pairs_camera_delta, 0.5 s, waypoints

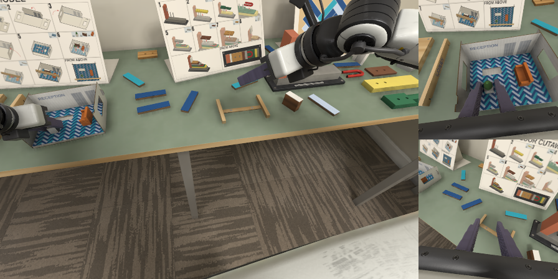R 108 -164 496, -42 -2 91, 82 -45 36, 43. L -478 -42 572, -19 1 98, 95 -23 19, 32. Base. Camera 449, 0 -63 -78

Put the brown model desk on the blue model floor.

R: position x=+70 y=+11 z=+30 rotation rx=-0.1 ry=+0.2 rz=+0.1 | L: position x=+0 y=-38 z=-47 rotation rx=-0.1 ry=-0.1 rz=+0.0 | base forward=+0 left=+0 turn_left=+0.0
